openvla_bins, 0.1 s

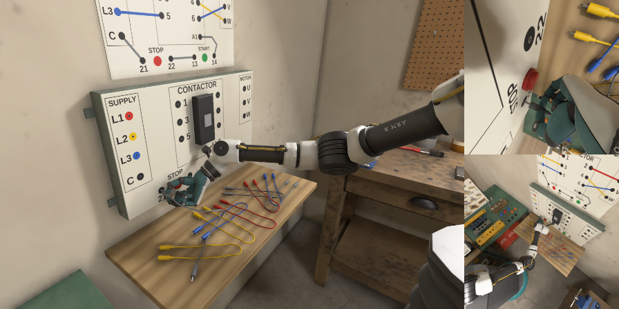R -202 126 751, -89 17 -41, -4 89 44, 1, tips 18 35 106, 19 57 108, 6 45 63, -10 43 56, -22 42 51. Base. Camera 549, -2 -91 -41

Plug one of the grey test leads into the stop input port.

126 127 129 128 128 128 0 128 129 128 128 127 128 128 128 128 128 128 128 128 128 128 128 128 128
